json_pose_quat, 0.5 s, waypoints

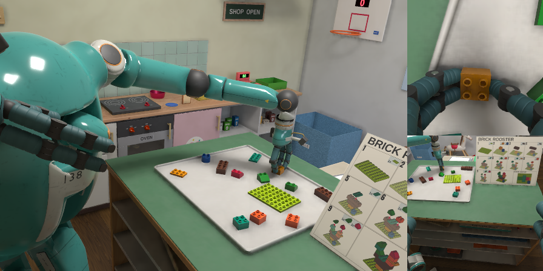R 338 -285 412, 48 75 -46, 85 -53 2, 126, tips 0 -75 146, 12 74 147, -12 74 147. L 535 535 29, 2 4 -100, -31 -95 -4, 27, tips 0 22 145, 12 -22 147, -12 -22 146. Base. Camera 614 -641 591, -27 89 -38, 95 31 6
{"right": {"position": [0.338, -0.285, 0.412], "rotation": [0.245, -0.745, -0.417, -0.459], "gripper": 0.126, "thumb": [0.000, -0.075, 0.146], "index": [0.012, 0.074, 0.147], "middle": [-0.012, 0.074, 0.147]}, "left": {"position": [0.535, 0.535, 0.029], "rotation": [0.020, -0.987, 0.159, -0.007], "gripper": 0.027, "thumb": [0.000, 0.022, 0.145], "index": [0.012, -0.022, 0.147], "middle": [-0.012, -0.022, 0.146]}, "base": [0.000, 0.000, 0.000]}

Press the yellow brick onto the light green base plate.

{"left": {"position": [0.537, 0.485, 0.061], "rotation": [0.021, -0.981, 0.190, -0.008], "gripper": 0.010, "thumb": [0.000, -0.008, 0.131], "index": [0.012, 0.001, 0.137], "middle": [-0.012, 0.001, 0.137]}}
